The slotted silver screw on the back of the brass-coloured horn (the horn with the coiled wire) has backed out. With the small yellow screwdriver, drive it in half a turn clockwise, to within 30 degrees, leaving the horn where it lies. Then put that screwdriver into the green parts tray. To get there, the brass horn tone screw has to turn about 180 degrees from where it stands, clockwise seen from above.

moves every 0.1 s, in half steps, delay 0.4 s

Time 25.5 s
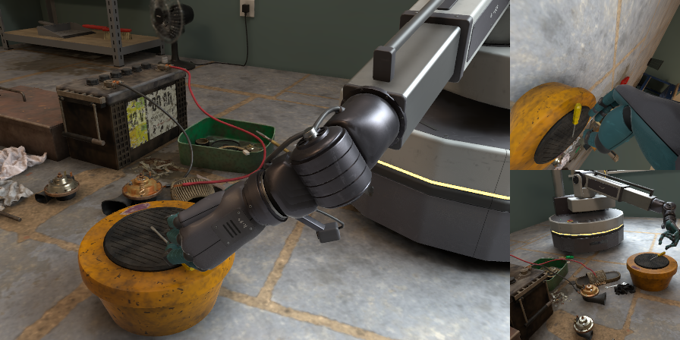C527 R476582367448545572435535432024t516528622i523567623m506567623r492531578l482532570e532539369

R498506501478508514500
R500504500487504509500
R500502500495502503500
hold
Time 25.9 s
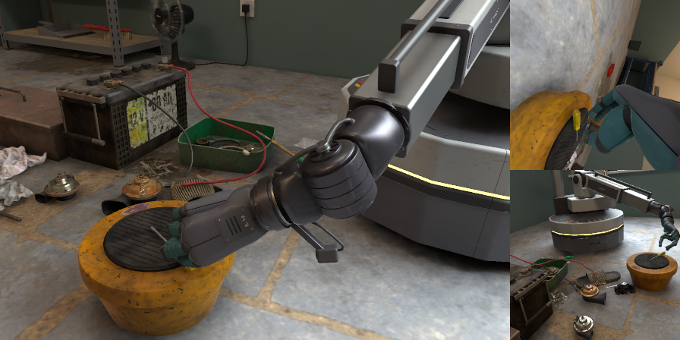C527 R476584367448553567425510435024t516528622i523567623m506567623r492531578l482532570e535543371

R498500501500500500500
hold
hold
R500510500
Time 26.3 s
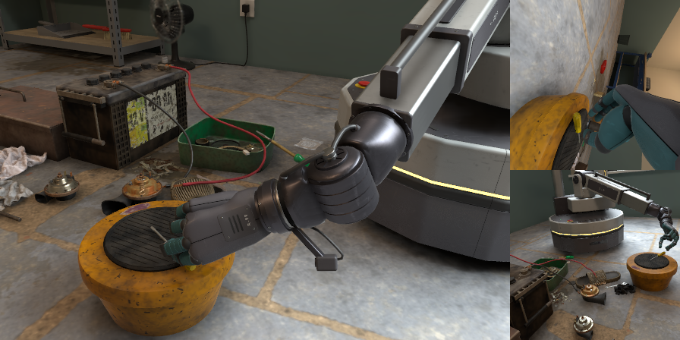C527 R476585367447556564423500437024t516528622i523567623m506567623r492531578l482532570e536545373

R501518502
R501522502
R500522500
R500518500
R500514500
hold
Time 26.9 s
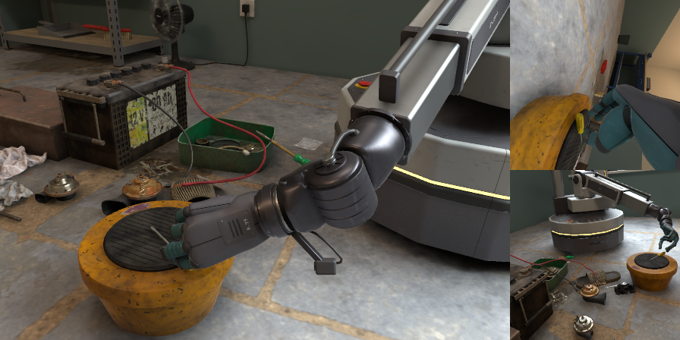C527 R476587367447556564423500437024t516528622i523567623m506567623r492531578l482532570e536547373

R500502500
hold
hold
hold
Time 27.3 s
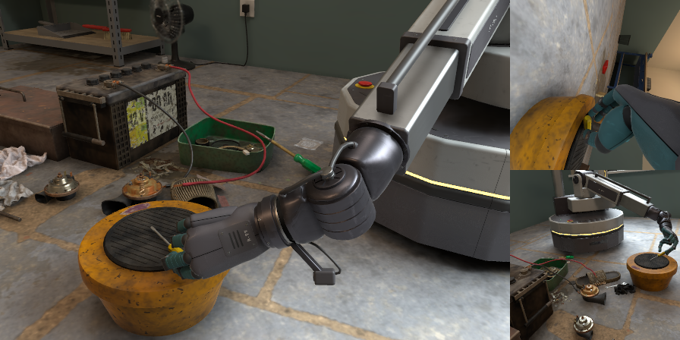C527 R476590367447556564423500437024t516528622i523567623m506567623r492531578l482532570e536550373

R500502500
R500504500
R500506500
R498504501
R498504501
R500504500
R500504500
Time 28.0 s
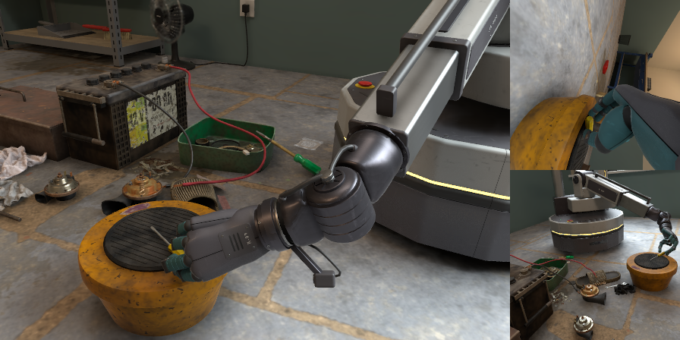C527 R476592367447556564423500437024t516528622i523567623m506567623r492531578l482532570e536551372

R500504500
R500504500
R500500500
hold
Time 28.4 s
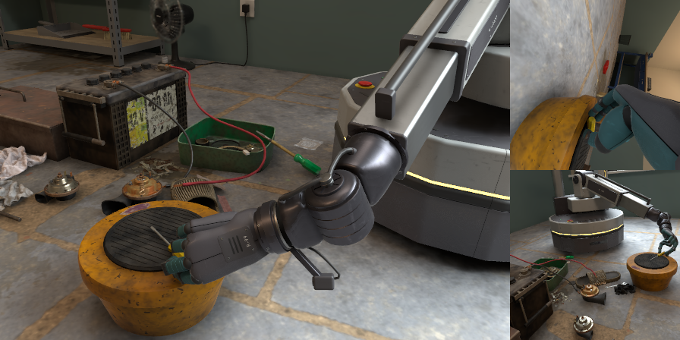C527 R476593367447556564423500437024t516528622i523567623m506567623r492531578l482532570e536552372

hold
Ri501500500
hold
Ri501500499
Rt499504500i500496500m500496500
R501500502t499506500i500494500m500494500
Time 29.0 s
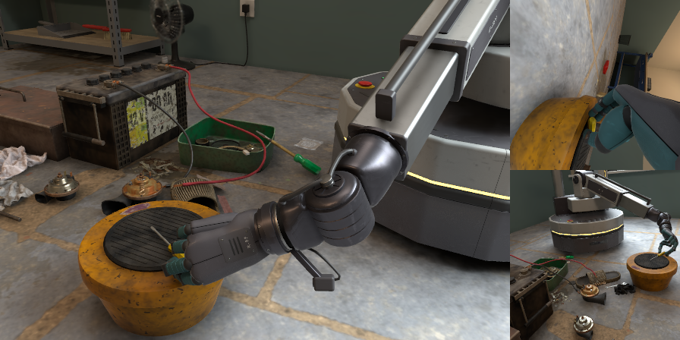C527 R476593367447556564423500437024t516528622i524567623m506567623r492531578l482532570e536552372

Ri500496500m500494500
R498500501t500506499i500495499m500494499
Rt500505499i500495499m500494499
Rm500494500
Rt500500499i500503501m500499500
Rt501510497i499500500m500496498r500500498l501500499
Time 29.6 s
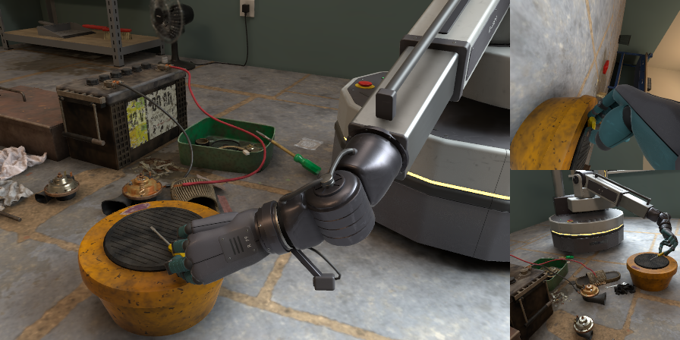C527 R476593367447556564423500437014t515533622i524563623m506562623r492531578l482532570e536552373

Rt503520491i498494498m499491494r500499496l501500497
Rt504528487i498487496m499486492l502499496
Rt503525487i498487496r500499496l502499496
Rt503523489m500487494r500499496l502500496
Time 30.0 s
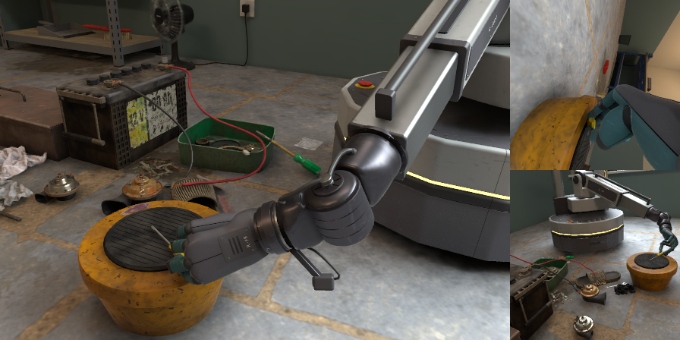C527 R476593367447556564423500437011t515534622i524561623m506559624r492531578l482532570e536552372

Rt502517493i499492498m500491496r500499496l501499496
Rr500499496l501499496
R500500500t501517493r500499496l501499496
Rr500499496
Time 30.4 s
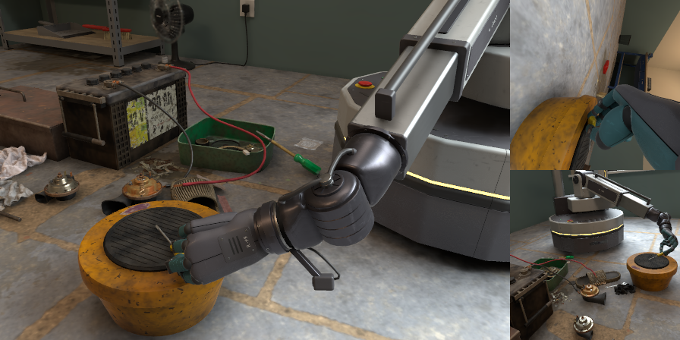C527 R476593367447556564423500437006t515537621i523560622m506557622r492530574l483531566e536552373

Rr500499496l500500498
R499494503r500499496l500501498
R497482506500502496500
R491466514499506494500r500500496l500501499
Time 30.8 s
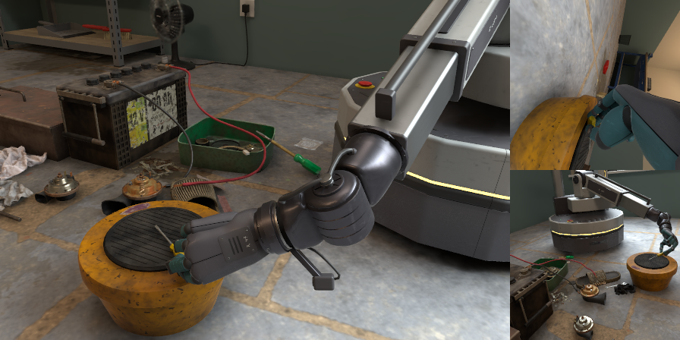C527 R476593367447556564423500437007t516537621i524560622m506557622r492529570l484530561e536552372

R486448521499510489500
R482434530496512484500t501518492i498491498l500500499
R475428543494514476500r500501498
R469428552491516471500t502521490i498489497m499489495
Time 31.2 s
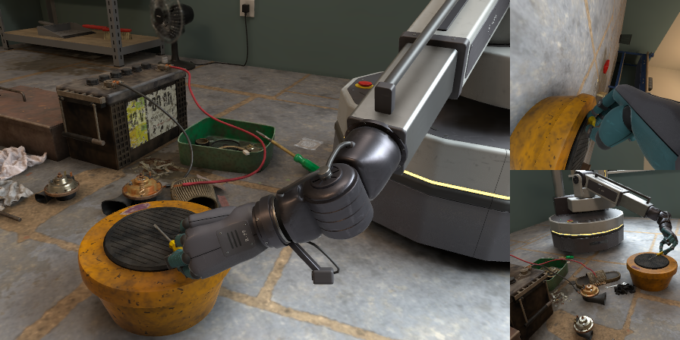C527 R476591367448556565422501437007t515537621i524560622m506557622r492528567l483530558e536550373

R465436554490514469500t502524488i498489496m499488494
R466448556490512469500t503525488i498488497m499487494
R465456559488510468500
R465458562485510467500
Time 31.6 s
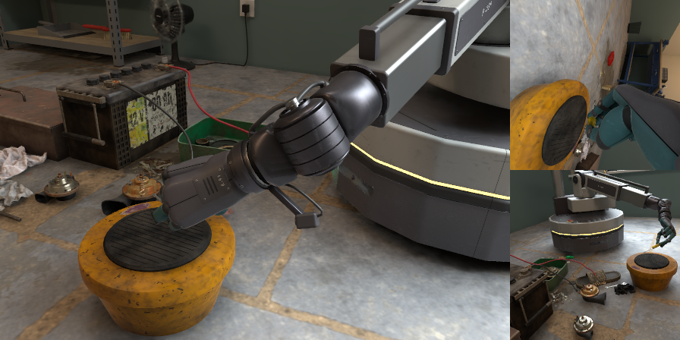C527 R472576376464565567417511445007t515537621i523560622m506557622r492529564l483531556e529534376

R463462562483508468500
R462470565482504471500
R462474570478502471500
R461478572478502471500
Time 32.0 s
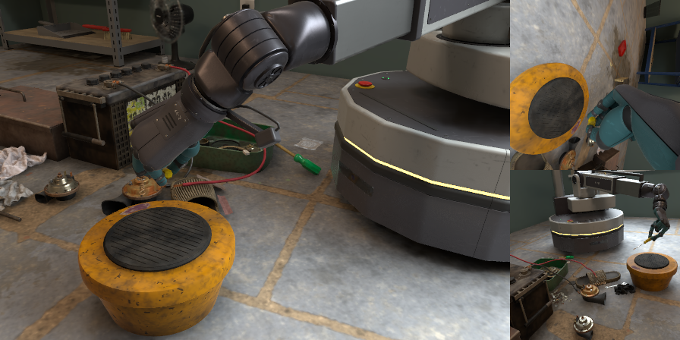C527 R466567386484575564417525450006t515537621i523559622m505557622r492529564l483531556e514517387

R459484578477502474500
R456492584475500475500
R455500587474500475500
R454504589471500479500
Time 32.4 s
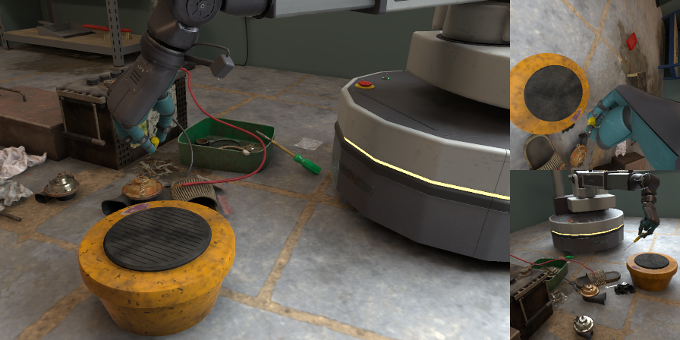C527 R459561400504585553422536448006t515537621i523559622m505556622r492529564l483531556e497505403

R453510595469498480500
R454516597468498483500
R454520597468498485500
R456524593467498488500
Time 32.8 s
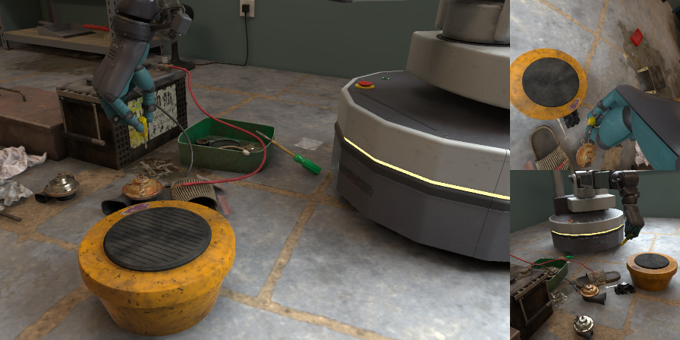C527 R451559416522590537430541441006t515537621i523559622m505556622r492529564l483531556e480501426

R458528588466496491500
R460534584465496494500
R462540579465496494500
R465544570466496495500
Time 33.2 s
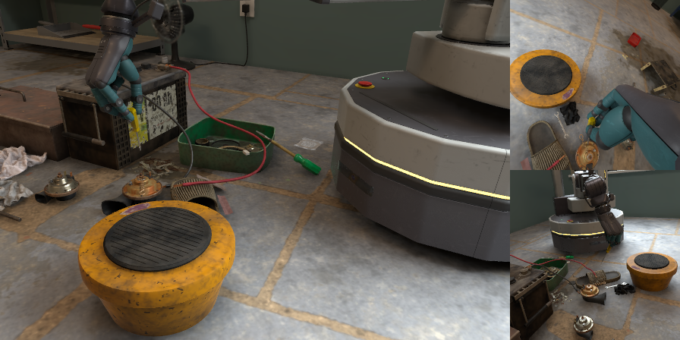C527 R441562436533593516436534431006t515537621i523559622m505556622r492529564l483531556e464505453

R473544560470498498500
R480536544476498501500
R485528532483500502500
R491520521489500501500
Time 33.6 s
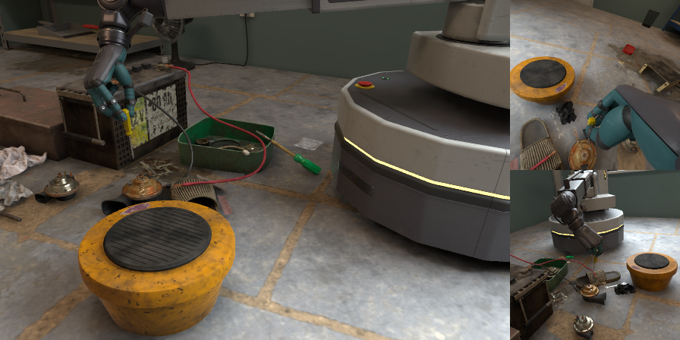C527 R432570454539591490441517421006t515537621i523558622m505556622r492529564l483531556e452516480

R495508512t502524488i498490497m500490495r499500499
Rt501518492i499494498m500493497
R500500500500500500500
hold
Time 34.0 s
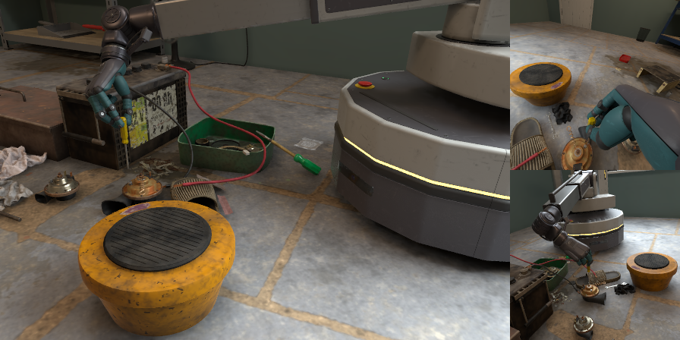C527 R428577462539589476441504419006t515537621i523558622m505556622r492529564l483531556e446528496

R501502497
R502508495
R503514494
R503516494
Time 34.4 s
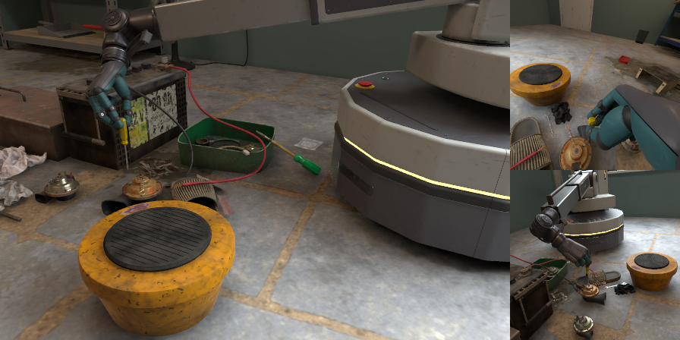C527 R427578464539588474442502419006t514537621i523559622m505557622r492529564l483531556e446530498

R503516494
R503516494
R502514495
R502510495
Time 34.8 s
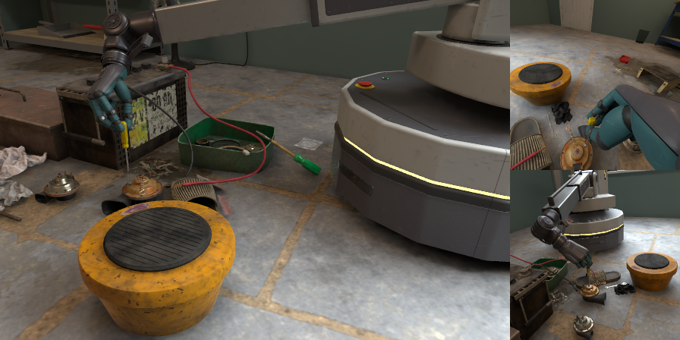C527 R428580463539588474442502419006t514537621i523559622m505557622r492529564l483531556e446531497

R503508496
hold
hold
hold
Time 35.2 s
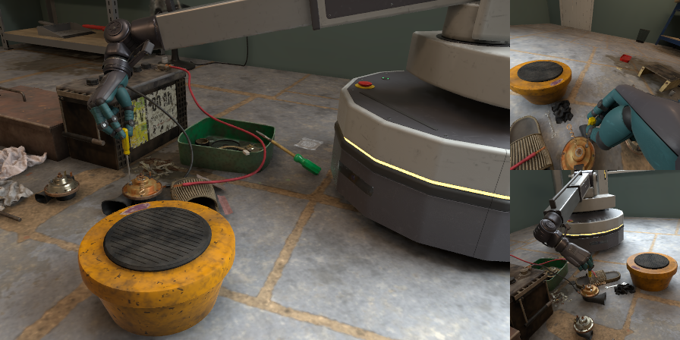C527 R428583461539588474442502419006t514537621i523559622m505557622r492529564l483531556e447534496

R498502501
R496502502
R496502502
hold
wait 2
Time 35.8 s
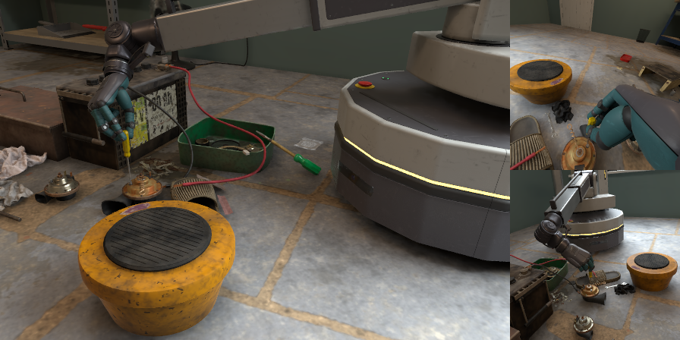C527 R429584461539588474442502419006t514537621i523559622m505557622r492529564l483531556e447535496

hold
R501500502
R500502504
hold
R500500500t502518492i498492498m500492496
Rt502520491i498491497m500491495
hold
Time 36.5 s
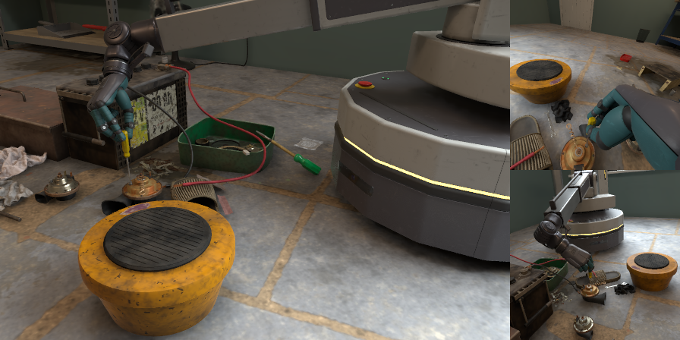C527 R428584461539588474442502419006t514537621i524559622m505557623r492529564l483531556e446536496

hold
Rm500491496
hold
Rt502518493i499492498m500492497
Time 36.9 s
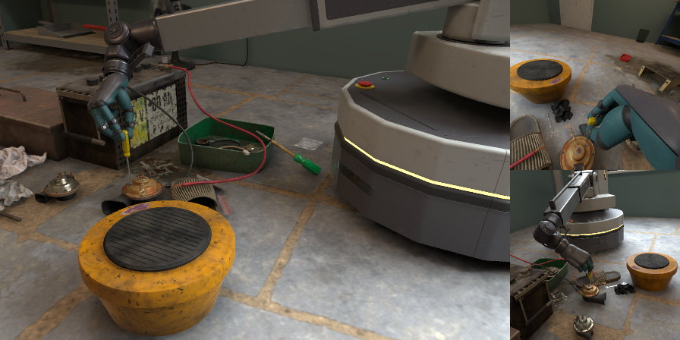C527 R428584462539588474442502419006t514537621i523559622m505557622r492529564l483531556e446536497

R500502500
R500504500
hold
hold
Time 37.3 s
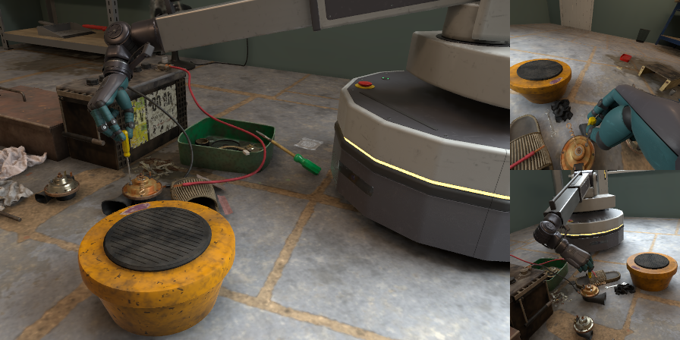C527 R428584462539588474442502419006t514537621i523559622m506557622r492529564l483531556e446536497

hold
hold
R500502500
hold
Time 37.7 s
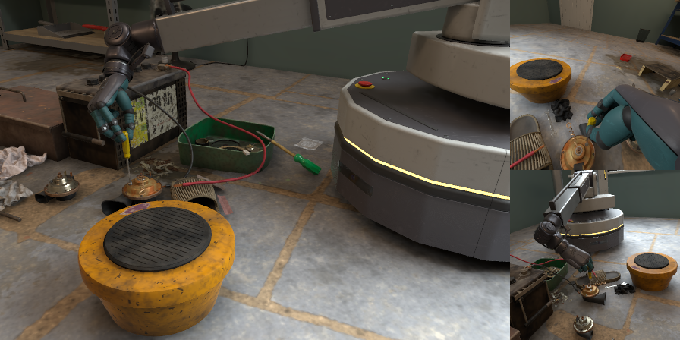C527 R428585462539588474442502419006t514537622i524559622m506557623r492529564l483531556e446536497

R501504502t502518492
Rt503519491m500491495
R500500500t503520490i498491497
Rt503521490m499490495
Ri498490497
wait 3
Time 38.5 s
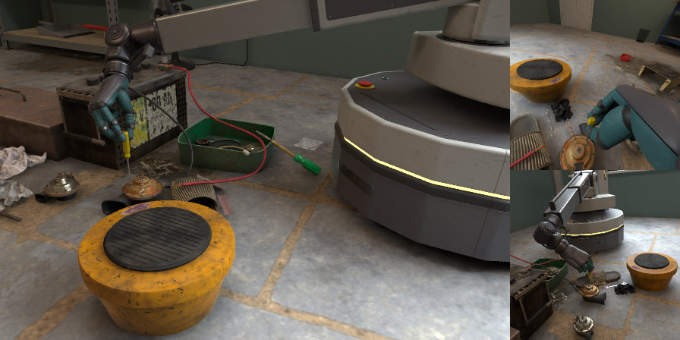C527 R428585462539588474442502419006t515537621i524559622m507557622r492529564l483531556e447536497

R500502500t502517493i498491498m500492497
R500504500
Rt501516493
Rt502520491i499490497m500491496
Rt502522490i499489497m500490495
Rt503525488i498488496m500488494
hold
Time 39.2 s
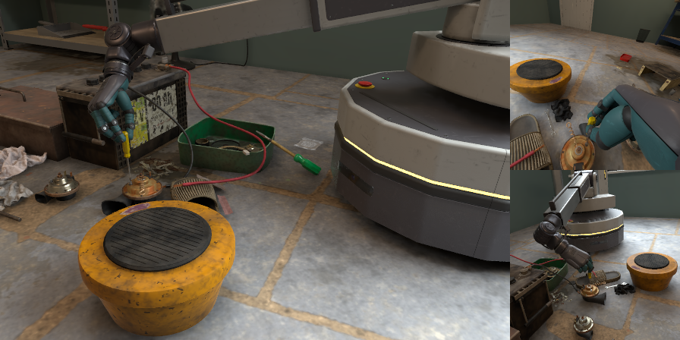C527 R428585462539588474442502419006t515537621i523559622m506557622r492529564l483531556e446536497

R500502500m499489495
R499500498
hold
R501500497
R501502497t501521490i499489497m498490496
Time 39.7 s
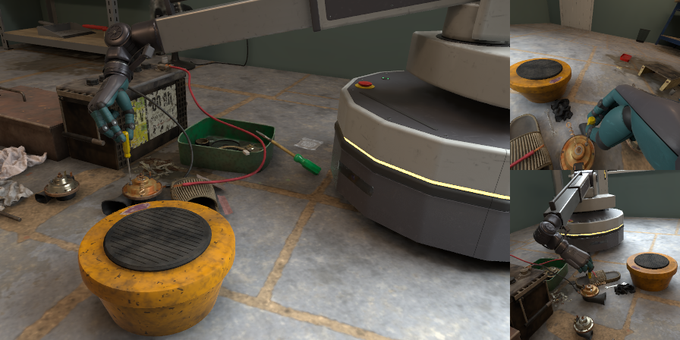C527 R428585462539588474442502419006t515537621i523559622m508557622r492529564l483531556e446536497

R500504500499500498500t500517493i499492498m499493497
R500504500
Rt501519492i498490497m500491496
Rt501522489i498489496m499490495
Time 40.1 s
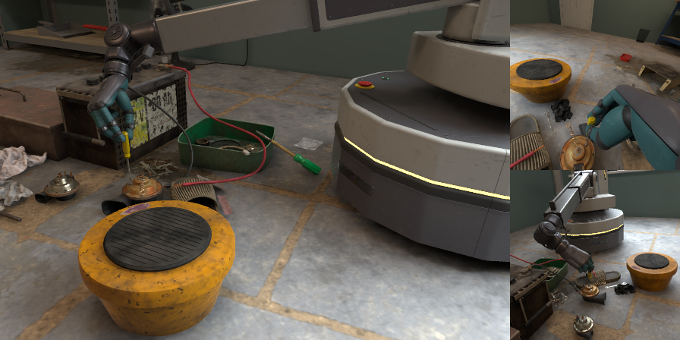C527 R428585461539588474442502419006t515537621i523559622m507557622r492529564l483531556e446536496

Rt502525488i498487496m499489495
R500504500501500502500
R502502499508500511500
R504502498515500519500
R505502497517498525500
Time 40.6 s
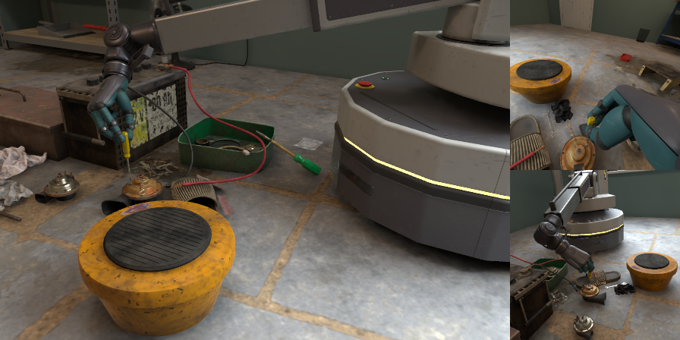C527 R428585461540588474442502419006t515537621i523559622m506557622r492529564l483531556e446537496

R505502497518498526500
R505502497520500526500
R504502498520500526500
R503502496519500528500
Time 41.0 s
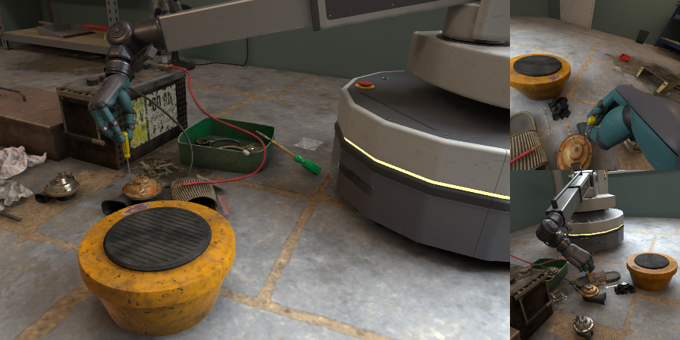C527 R428585461535591477441502419006t515537621i523559622m506557622r492529564l483531556e449534494

R504502498518500526500
R504502498513500516500
hold
hold
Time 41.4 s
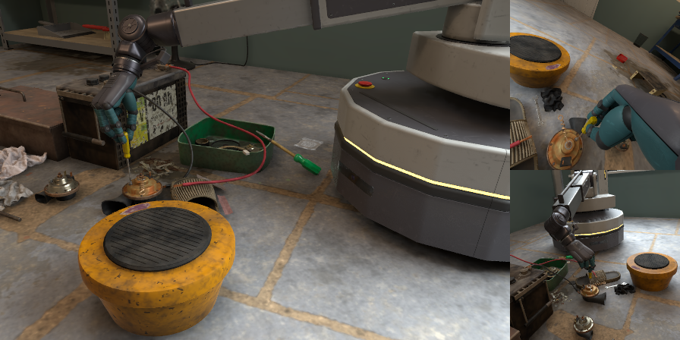C527 R429585461516598492442502419005t515538621i523558622m506557622r492529564l483531556e458531488

Rt502523489m499488494
Rt503525488i498487496m499487493
R496504502t503527486i497486495m499486492
R497506504t503528485
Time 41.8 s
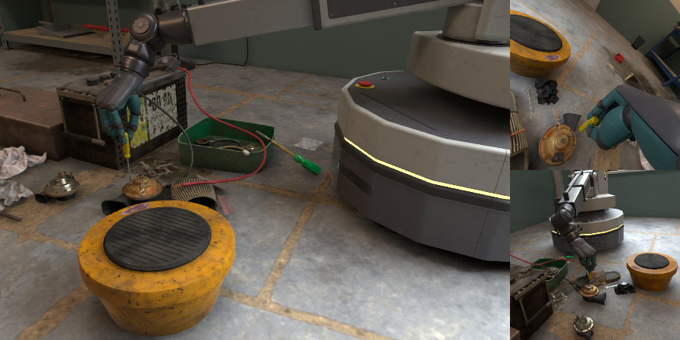C527 R429585461504600500441502419005t515538621i524558622m506557623r492529564l483531556e465529484

R497508504i497486495
R497510504
hold
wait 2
R500510500500496500500t503527486m497485492
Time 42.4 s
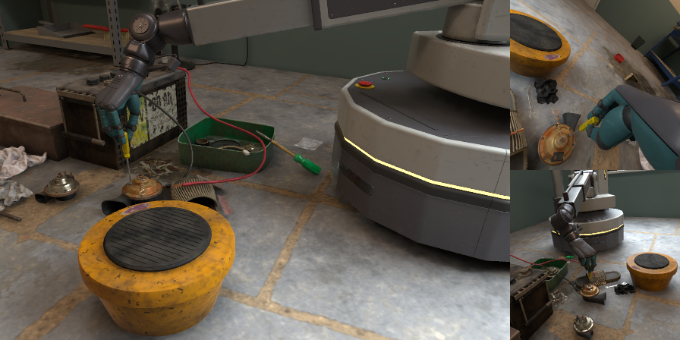C527 R428585461503600500441502419005t515538621i523559622m508557622r492529564l483531556e464530485

R500510500500486500500
R498512501500476500500
R498510501500470500500t504523488i496480493m502493497
R500510500500468500500t504522489i496478492m503497499
R500510500502468499500
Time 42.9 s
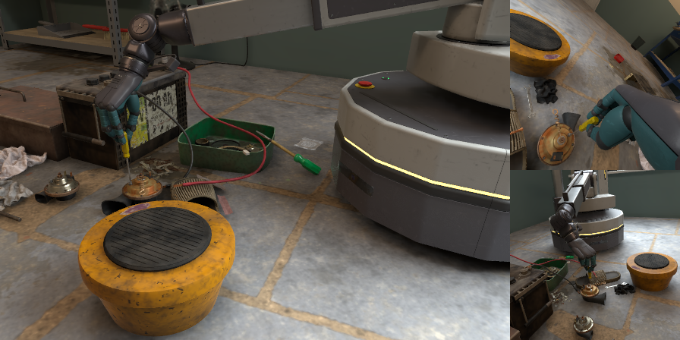C527 R428585461503600500442502418004t515539620i524559622m506557622r492529564l483531556e464530485

R499512503502470499500
R498510501500480500500
hold
hold
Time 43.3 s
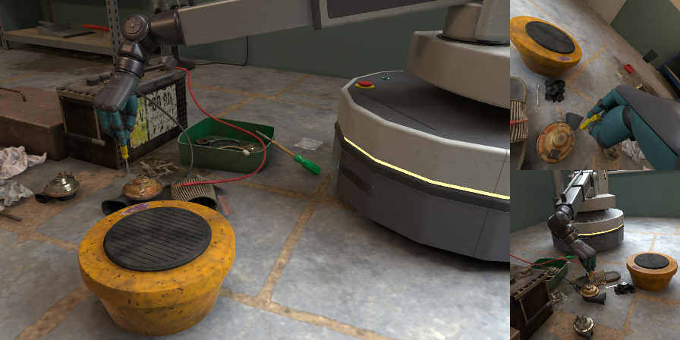C527 R428586461503600500459501409000t515543619i526561623m505549619r492529564l483531556e459530487

R500510500
R500510500500498500500
R500512500500492500500i489481493m499498500
R499512498498486501500
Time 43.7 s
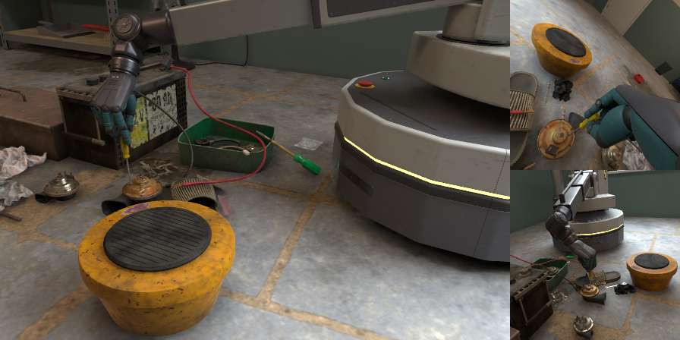C527 R428586462503600501472502404000t518543619i531557621m506549619r492529564l483531556e455530487

R499512498498484501500t502525486i491489496m499493496
R502512499500484500500
R500512500500488500500
R500512500t504525486i494483493m502489495
hold
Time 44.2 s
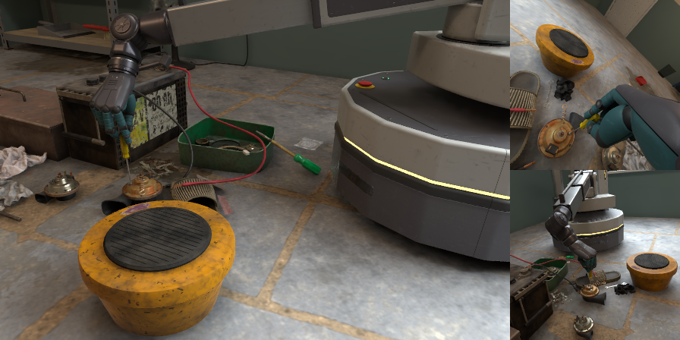C527 R428586462503600502477502403000t517543619i529554621m505549619r492529564l483531556e454530487

hold
R498510501500502500500
R498512501500516500500
R500514500500530500500
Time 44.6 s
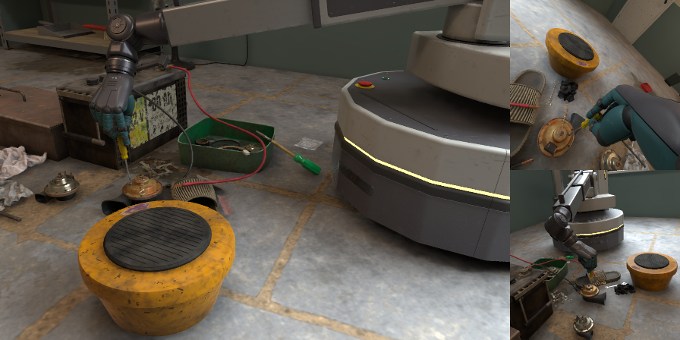C527 R428586462502600502485502401000t516548617i526560622m503548619r492529564l483531556e452531487

R501514502500536500500
R501512502500538500500
R501512502501538502500
R500514500501538502500
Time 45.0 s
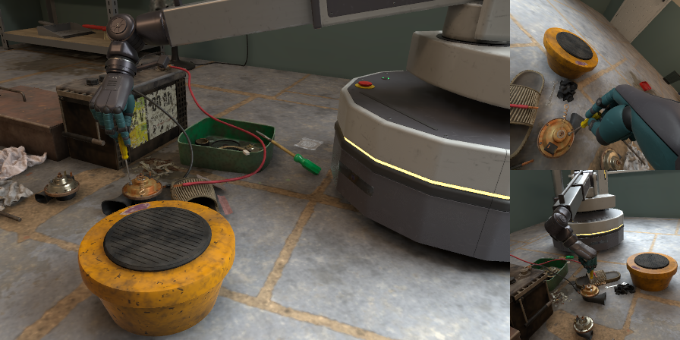C527 R428586462503600502483502401000t518548618i528559622m504549620r492529564l483531556e453531487

R500514500498538501500
R500512500500538500500
R501512502501538502500
R502514499501540502500
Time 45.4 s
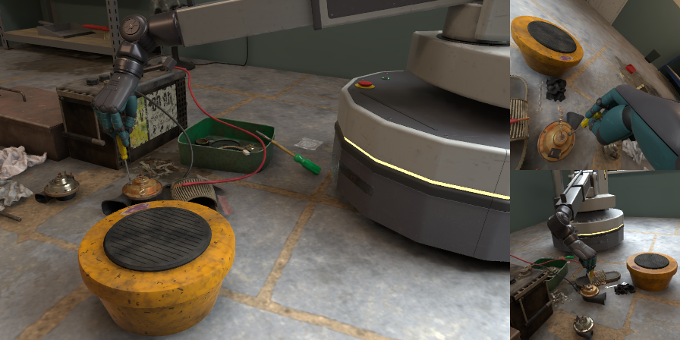C527 R428586462504600501458502409000t517549618i528559622m504548620r492529564l483531556e460531486

R503514501500540500500
R503514501500538500500
R502514499500538500500
R502512499500540500500
